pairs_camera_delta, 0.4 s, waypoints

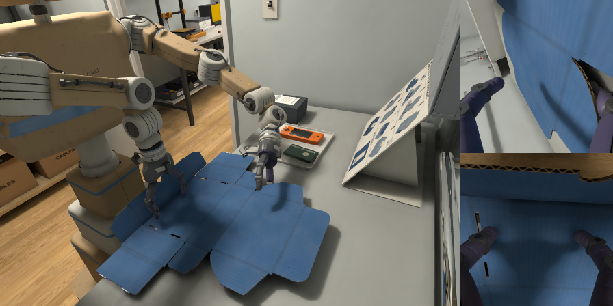R -161 132 733, 16 85 50, 51 -51 69, 89, tips 0 -53 146, 0 53 147. L 88 102 698, -17 86 -48, 33 51 80, 75, tips 0 46 146, 0 -46 146. Base. Camera 525, -8 -83 -54

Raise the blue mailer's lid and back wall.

R: position x=+38 y=+10 z=+6 rotation rx=-4.5 ry=+4.5 rz=-5.5 grip=-1 index index_x=+0 index_y=+0 index_z=-1 | L: position x=+0 y=+0 z=+0 grip=-1 thumb thumb_x=+0 thumb_y=+0 thumb_z=+1 index index_x=+0 index_y=+0 index_z=+0 | base forward=+0 left=+0 turn_left=+0.0
